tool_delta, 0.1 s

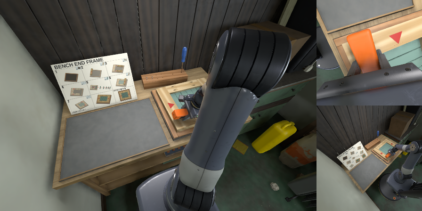R 136 586 450, -34 92 17, -26 -27 93, 42. Base. Head -20 49. Camera 679, 0 75 66, 100 0 0

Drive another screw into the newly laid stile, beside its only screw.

R491501498499500500490 B500500500 E501499
